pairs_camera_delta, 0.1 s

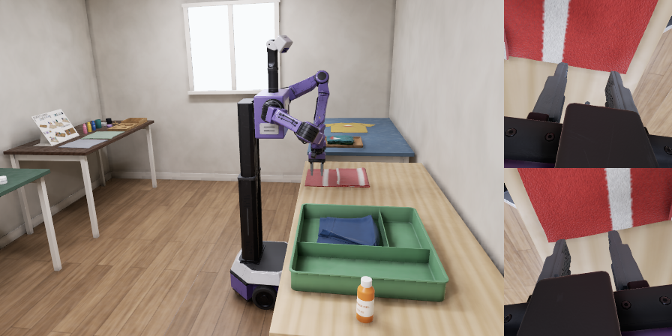R 379 31 2393, 4 95 30, 98 2 -18, 46. L 430 -55 2661, 4 95 30, -98 -2 19, 46. Base. Camera 831, -4 -95 -30

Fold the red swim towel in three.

R: position x=-34 y=+6 z=+7 rotation rx=+0.4 ry=-0.6 rz=+1.9 | L: position x=-35 y=+6 z=+7 rotation rx=+0.3 ry=-0.6 rz=+1.7 | base forward=+0 left=+0 turn_left=+0.0
